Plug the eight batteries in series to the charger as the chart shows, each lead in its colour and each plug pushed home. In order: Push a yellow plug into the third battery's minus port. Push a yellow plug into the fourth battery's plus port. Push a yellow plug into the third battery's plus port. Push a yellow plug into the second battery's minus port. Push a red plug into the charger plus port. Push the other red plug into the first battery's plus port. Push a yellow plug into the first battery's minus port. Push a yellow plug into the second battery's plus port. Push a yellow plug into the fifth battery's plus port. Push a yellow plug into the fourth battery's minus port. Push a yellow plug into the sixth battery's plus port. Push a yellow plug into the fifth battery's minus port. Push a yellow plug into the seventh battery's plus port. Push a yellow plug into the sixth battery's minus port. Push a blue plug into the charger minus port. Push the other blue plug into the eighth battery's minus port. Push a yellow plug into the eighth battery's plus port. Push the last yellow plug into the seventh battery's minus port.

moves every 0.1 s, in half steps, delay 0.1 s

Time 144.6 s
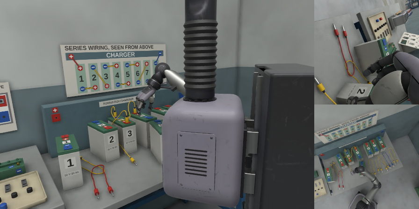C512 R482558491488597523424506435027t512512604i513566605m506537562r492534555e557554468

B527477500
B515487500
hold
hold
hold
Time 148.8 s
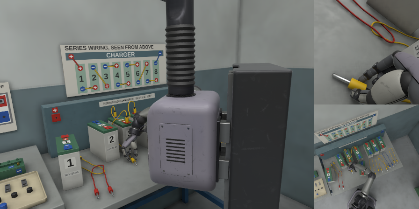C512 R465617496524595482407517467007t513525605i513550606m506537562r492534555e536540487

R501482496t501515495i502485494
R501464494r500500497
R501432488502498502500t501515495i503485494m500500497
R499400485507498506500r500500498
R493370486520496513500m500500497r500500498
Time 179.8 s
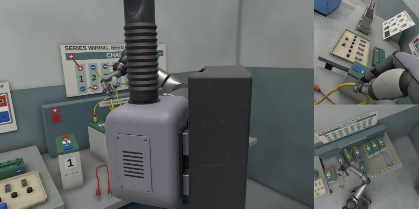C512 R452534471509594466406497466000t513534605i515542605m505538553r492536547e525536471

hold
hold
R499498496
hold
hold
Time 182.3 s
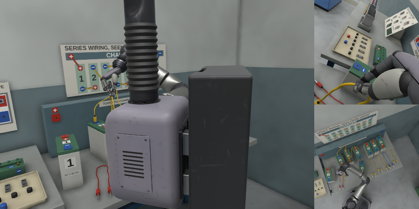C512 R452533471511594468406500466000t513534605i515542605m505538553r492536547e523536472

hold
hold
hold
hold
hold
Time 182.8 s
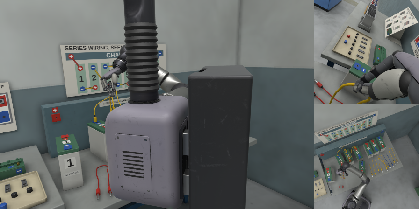C512 R452533471511594468406500466000t513534605i515542605m505538553r492536547e523536472

hold
hold
hold
hold
hold
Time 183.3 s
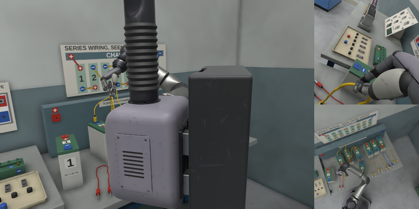C512 R452533471511594468406500466000t513534605i515542605m505538553r492536547e523536472

hold
hold
hold
hold
hold
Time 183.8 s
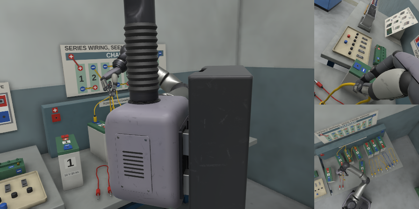C512 R452533471511594468406500466000t513534605i515542605m505538553r492536547e523536472

hold
hold
hold
R501498496500498500500
R502500490503490503500
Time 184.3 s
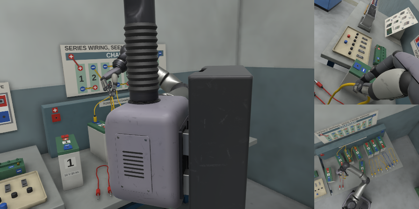C512 R452533471511594468406500466000t513534605i515542605m505538553r492536547e523536472

R507502479507478506500
R514506466514464511500
R518508455519452515500
R524512448521444517500
R525514442522440519500
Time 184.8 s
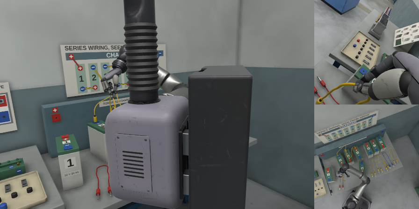C512 R455534466511597478415498447000t513534605i515542605m505538553r492536547e524536471

R529520437522438519500
R531526435522438519500
R531540437519448517500
R529552443515458514500
R525564452510474509500
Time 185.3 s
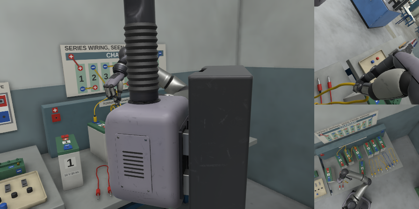C512 R460539454503600496443499418000t514534605i515542605m505538553r492536547e528538469

R523572464505484505500
R518578475
R513582489500498500500e548516468
R507582504
R504580517
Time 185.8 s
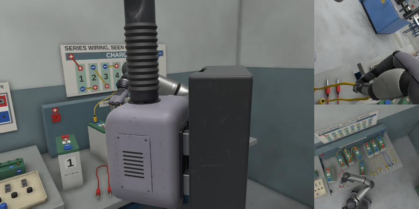C512 R464555449500600500451500413000t514534605i515541605m505538553r492536547e537543464

R500578529
R497576538
R496572546
R494566552
R493562558
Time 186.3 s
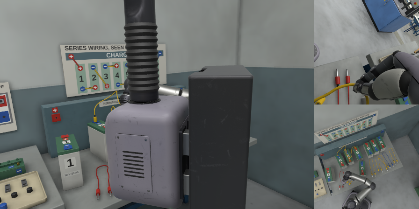C512 R464570456501600499451500413000t514534605i515541605m505538553r492536547e542544461

R492560562
R492558564
R492556564
R491554566
R491552566
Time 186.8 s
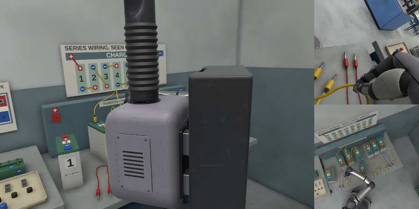C512 R463582469501600499451500413000t514534605i515541605m505538553r492536547e539544463

R491550568
R491550568
R490548570
R490546572
R488544571
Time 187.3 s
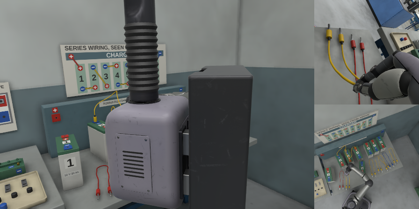C512 R461593483501600499451500413000t514534605i515541605m505538553r492536547e533542467

R488542569
R491536559
R493528548
R496516528
R497506514
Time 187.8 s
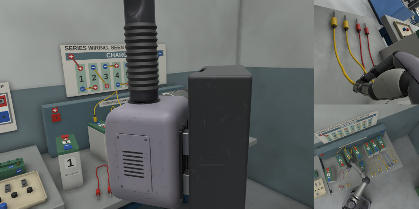C512 R459600495501600499451500413000t514534605i515542605m505538553r492536547e523540471

hold
hold
hold
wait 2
R499506496t501517493i502485493
R500512492t500504497i500498498m500499503r500499503
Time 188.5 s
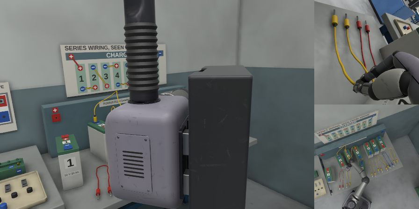C512 R459601496501600500451500413000t514534605i515542605m505538553r492536547e522540472

R501518488t499487499i498517501m500498506r500497506
R501520488t499479499i498524500m500500506r500499505
R503518488t499477500i498525500m500500504r500499505
R503514488t500486500i499514499m500500502r500500504
R502508490i500505500m500500504
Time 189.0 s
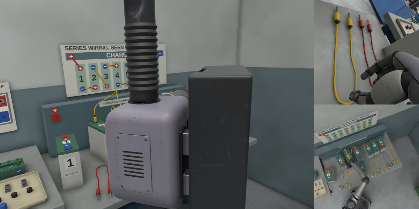C512 R459604495500600500451500413020t512517604i513562606m505537559r492534552e522540472

R500504490t500499500m500500503
R500498490i500499500
R500494490i500499500
R500488490
R501484488
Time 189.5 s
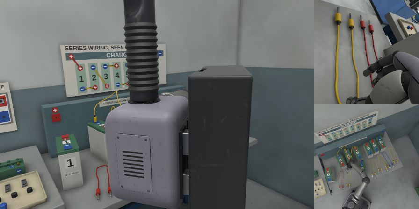C512 R460605493501600500451500413028t512512604i513567605m505537562r492534555e523541471

R502476484
R502466482
R502458480
R503454478
R502464484
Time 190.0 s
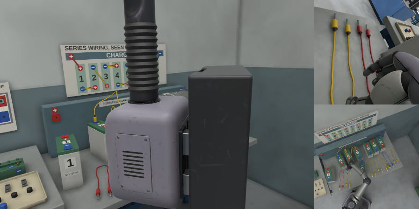C512 R460600490500600500451500413028t512512604i513567605m505537562r492534555e527541470

hold
hold
hold
hold
R490500479493508494500
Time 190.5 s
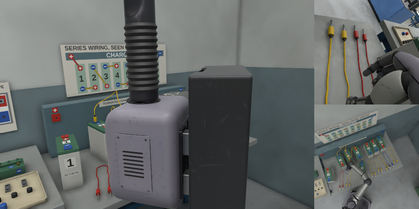C512 R460596489501600500451500413028t512512604i513567605m505537562r492534555e528541469

R481502459484520488500
R469506429474534480500
R460508407465544474500
R453510391458552470500
R450510384454556467500
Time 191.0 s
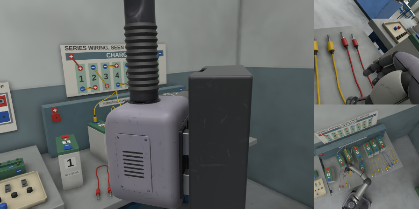C512 R456597477510598484435495424028t512512604i513566605m505537562r492534555e528541469

R451510380452558467500
R451512380450560466500
R452514378451560464500
R453520383452558467500
R459544400461548473500
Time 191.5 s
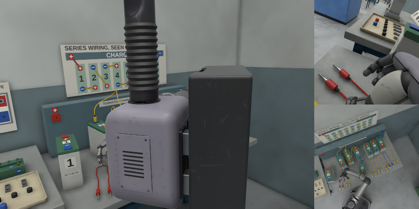C512 R446599452519583448410494458028t512512604i513566605m505537562r492534555e526541470

R470568423470538479500
R482576453
R491566475491514494500
R498544491498506498500
hold
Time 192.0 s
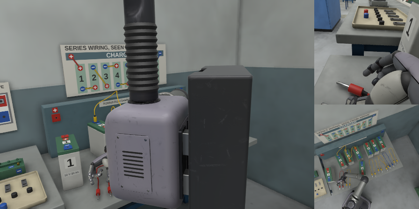C512 R441611440515571431402500478028t512512604i513566605m505537562r492534555e519541473

hold
hold
hold
R490514490500498500500t500504500i500496500
R484528482498494500500t500505500i500495500
R484534482t500505500i500495500
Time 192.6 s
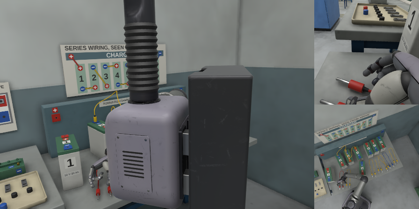C512 R441613439515571431402500478027t512512604i513566605m505537562r492534555e517541473

R490528490t500504500i500495500
R495516495t500504500i500495500
Rt500504500i500495500
Rt500504500i500495500
Rt500504500i500495500
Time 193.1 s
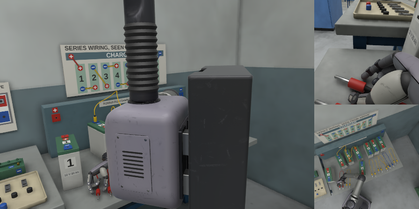C512 R439618437517570431403500476016t513519605i513558605m505537562r492534555e510541475

Rt500504500i500495500
Rt500505500i500494500
R500500498i501494500
Rt500504500i501494500
R500498498t500501499i500498499
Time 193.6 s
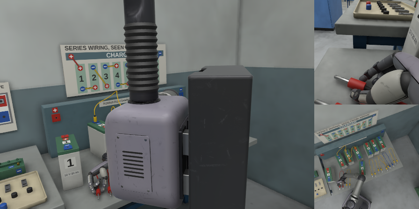C512 R439618437517571431403500476007t513524605i513551606m505537562r492534555e510541475

R500494498t500510497i501490496m500500499r500500499
R501482496t501518494i503483492m500500497r500500497
R499466494t502517495i503485494
R500436492503498503500t501510497i501491497m500500497
R498406489509496506500t502510497m500500497r500500498
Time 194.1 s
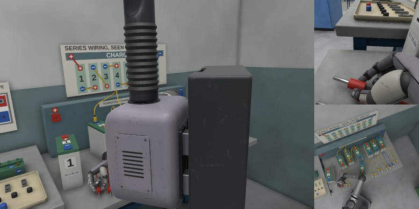C512 R439616437517571431403500476005t512525604i514548605m505537560r492534553e512541474

R494374488520492513500r500500498
R490356491532488520500t502512497i502489496m500500497r500500498e568498479
R482352498547484529500t502514496i502486495r500500498
R474360506558480534500t502517495i503484494m500500497r500500498
R465376517563478539500t502519493i503482492r500500498
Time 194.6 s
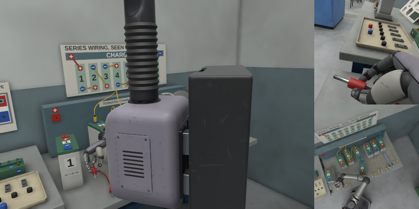C512 R438593436513582444405494470005t513526604i513549605m505537556r492534550e525541471

R459390528565476539500t503521492i504480491m500500498r500501498
R452404538566476542500t502514495i500486494m500501498
R446414547566476542500t504508498i495491496
R438426556566476542500t505509498i499491497r500501499
R432436563566476542500
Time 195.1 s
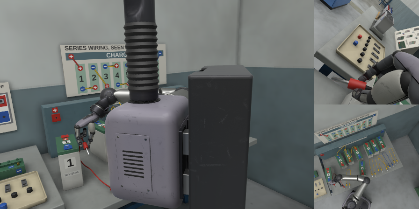C512 R429572443493599486414487450005t512526604i514549605m505538553r492535548e523539471

R426450573566476542500t502512497
R420462582566476542500t501514495i502488495r500501500
R413478595566476542500t501515495i503485494
R409490602564476541500t500517494i503483493
R413504603556480535500t500519493i503481492
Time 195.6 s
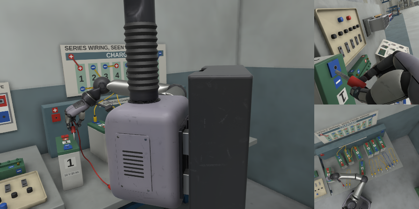C512 R413562460464590526428491431005t515526604i513549605m505538553r492536547e516536474

R421514597543484526500t501521492i504479490
R437518578529492517500t501521492
R455518555
R474514533
Rt502518493i503483492
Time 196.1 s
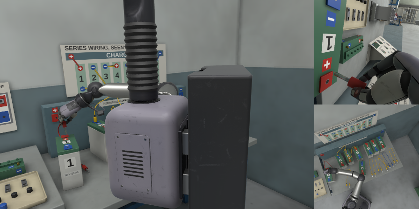C512 R397563478446572544436500423005t514526604i513549605m505538553r492536547e508534475

Rt501511496i502489496r500500499
Rt501509497i501491497
hold
hold
hold
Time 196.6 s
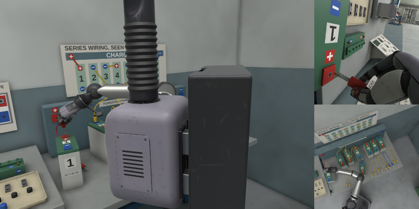C512 R396564480446571545436500423005t514526604i513549605m505538553r492536546e506534475

hold
hold
hold
hold
hold
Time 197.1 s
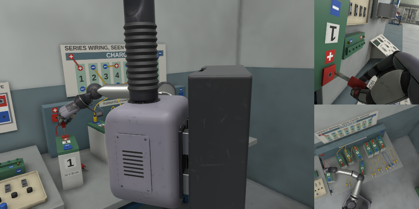C512 R396564480446571545436500423005t514526604i513549605m505538553r492536546e507534475

hold
hold
hold
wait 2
R504486499502496500500
R510470502506494499500t500509498
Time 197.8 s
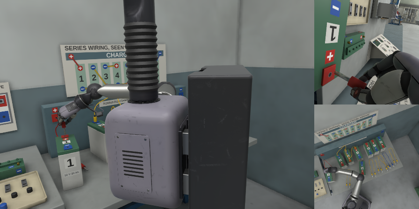C512 R396564480446571545436500423005t514526604i513549605m505538553r492536546e507534475

R518448504511490498500
R523430507515488497500
R529416509521482497500
R533406508526478496500
R537402508530474495500
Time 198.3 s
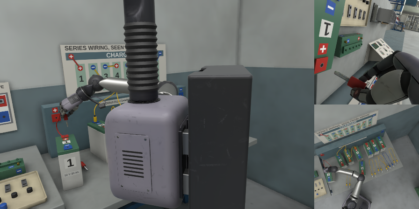C512 R399554482443568546442507419006t514526604i513549605m505538553r492536546e508533475

R541402507534470493500
R546404506543464493500t499512496i502488495
R551404503549458493500t500514495i503486494
R553408500556454490500t500516494i503484493
R556410498558450489500t501519493i503482492
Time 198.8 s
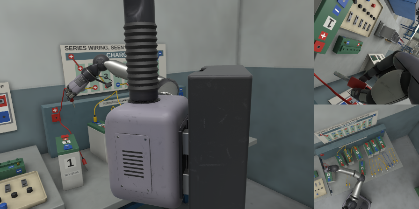C512 R407535484435558549461530413005t513526604i513549605m505538553r492536546e509530475

R555416494562448489500t502521492i503481491
R556422490562446489500t503521492i502480491
R553432483564446490500t505521492i501479490
R552438479564446488500t507521492i503480491
R551446473564446488500t507518494i502483493
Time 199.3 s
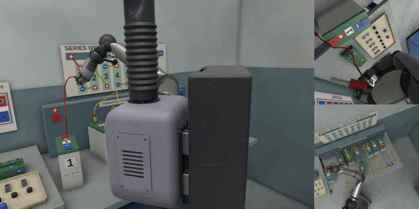C512 R418518483421543544494567426004t510527604i515548605m505538553r492536546e509527474

R548450470564446488500t507520493i503481492
R545456465562446488500t505521492i503480491e498496500
R538460459562446489500i502479490
R531468452562446489500
R523474444564446490500
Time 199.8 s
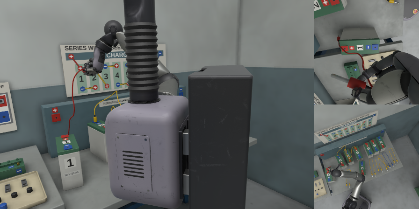C512 R427508476410533529522591465004t512527604i516549605m505538553r492536546e509525474

R511478435562448489500
R495482425560450489500
R471486422549458491500
R450492421536468494500
R435496426522480495500
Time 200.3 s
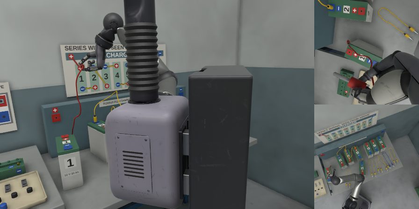C512 R429504463405531509532594515004t513526604i513549605m505538553r492536546e507521474

R433498434513488497500t504518494i503483493
R441498445t504511497i502489496
R454498459t503509497i501491497
R471498475
Rt501510497
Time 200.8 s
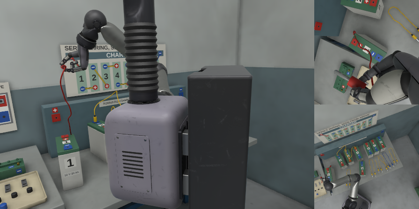C512 R417503451406533504533590527005t515526604i513549605m505538553r492536546e497514472

hold
hold
hold
hold
hold
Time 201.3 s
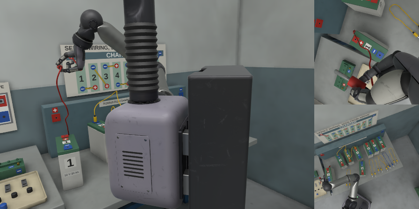C512 R415503450406533503532591527005t515526604i513549605m505538553r492536546e496513471

hold
hold
Rt500509498
hold
hold
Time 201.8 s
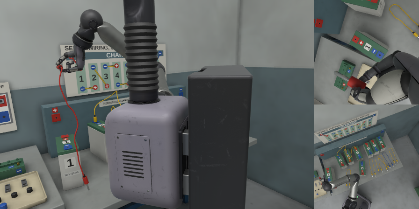C512 R415503449406533503532591527006t515526604i513549605m505538553r492536546e496513471

hold
hold
hold
hold
hold
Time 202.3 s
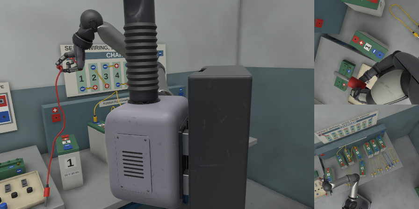C512 R415503449406533503532591527006t514526604i513549605m505538553r492536546e496513471

hold
hold
hold
hold
hold
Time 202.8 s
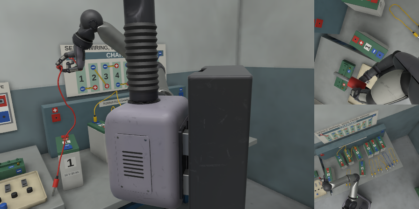C512 R415503450406533503532591527006t514525604i513549605m505538553r492536546e496513471

hold
hold
hold
hold
hold
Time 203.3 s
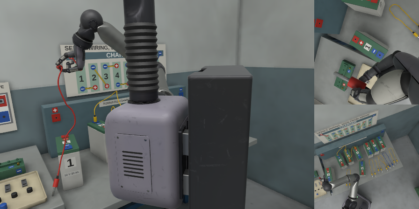C512 R415503450406533503532591527006t514525604i513549605m505538553r492536546e496513471

R503502497491506502500
R507506497479512501500
R513510499461524501500
R518514502446532502500
R522518503434542503500
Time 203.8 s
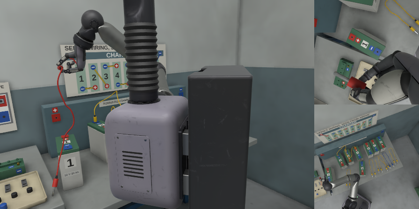C512 R416504450406532506533593517006t514525604i513549605m505538553r492536546e497513472

R524520501425546504500
R527520498421550503500
R528518494420550498500t500510497
R527514488421550494500
R529510482420550490500t500511496i502489496
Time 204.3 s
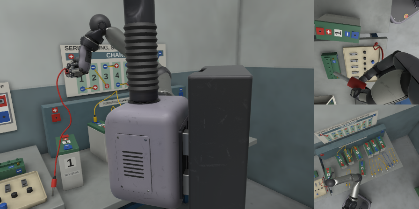C512 R421508451409537518527588460006t514526604i513549605m505538553r492536546e502518473

R528508478421550488500t501513496i502487495
R529504474420548484500t501511497i502489496
R527504469420548482500t502513496i502487495
R527502469419546477500t502515495i503485494
R524502468419546476500t502518494i503483493
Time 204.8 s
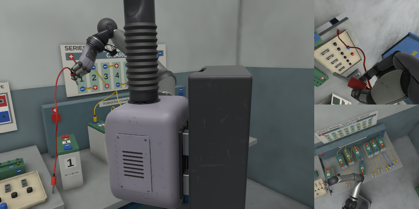C512 R427511447420556522511550414005t513526604i513549605m505538553r492536546e507522474

R519498470420544474500t503520493i504481492
R513496468421542470500t503521492i503479490
R509494467421540468500
R506494466420540463500
R503494468421538461500i503479490
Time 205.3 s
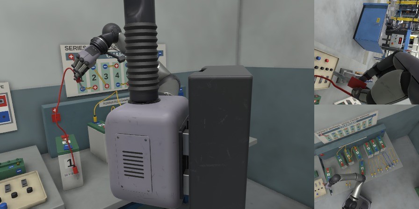C512 R431511440438578507486497401005t513526604i514549605m505538553r492536546e511526474

R501492469421536461500
R498490473421536461500
R493488478421534459500
R489486483421530458500
R484486488420528455500
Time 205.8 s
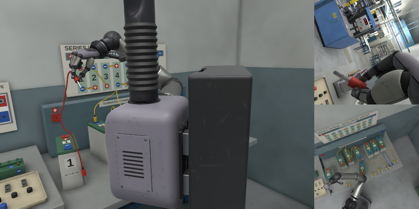C512 R432510434459587473455455423005t513526604i513549605m505538553r492536546e514530474

R481484494420526453500
R478482497420524453500
R478482499422522454500
R478482499424522456500
R480484499430520457500
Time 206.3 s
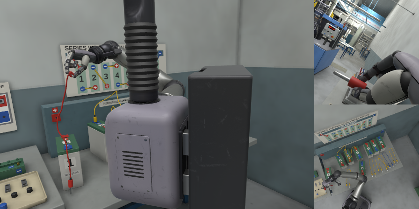C512 R429507431477572434427442463005t513526604i513549605m505538553r492536546e515532474

R482486498442516466500
R486490499455512473500t502515495i502486494
R492494498473508484500t502509497i502491497
R497496497485504493500
R498498498
